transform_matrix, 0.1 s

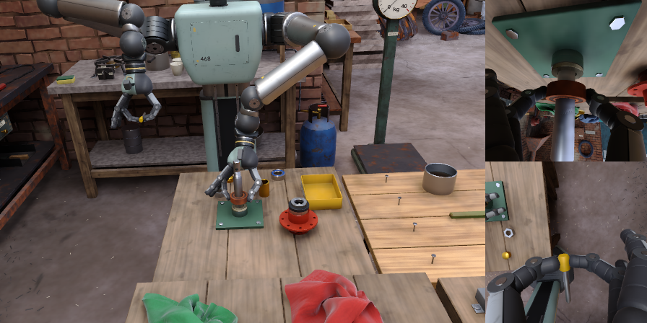R 437 -245 1040, 28 0 -96, -1 -100 -1, 7, tips 0 -16 128, 23 78 145, 0 9 131, -23 78 145. L 586 47 850, 65 -15 -75, 22 97 0, 46, tips 0 32 145, 23 -92 138, 0 -31 146, -23 -90 139. Base. Camera 1661 84 1544, -88 -2 -47, 1 100 -5
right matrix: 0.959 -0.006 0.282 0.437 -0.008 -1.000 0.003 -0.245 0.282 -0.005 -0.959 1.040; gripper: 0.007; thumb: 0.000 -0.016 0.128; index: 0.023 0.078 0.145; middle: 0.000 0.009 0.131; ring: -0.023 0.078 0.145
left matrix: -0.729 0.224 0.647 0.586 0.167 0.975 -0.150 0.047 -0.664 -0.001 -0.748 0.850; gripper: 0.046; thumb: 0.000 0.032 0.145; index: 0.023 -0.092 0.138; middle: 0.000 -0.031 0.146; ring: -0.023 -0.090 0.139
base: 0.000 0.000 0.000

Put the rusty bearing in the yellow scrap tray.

right matrix: 0.959 -0.006 0.282 0.437 -0.008 -1.000 0.004 -0.245 0.282 -0.007 -0.959 1.040; gripper: 0.000; thumb: 0.000 -0.007 0.124; middle: 0.000 -0.006 0.121
left matrix: -0.735 0.224 0.641 0.586 0.170 0.975 -0.145 0.047 -0.657 0.002 -0.754 0.879; gripper: 0.031; thumb: 0.000 0.023 0.143; index: 0.023 -0.087 0.140; middle: 0.000 -0.016 0.143; ring: -0.023 -0.089 0.140
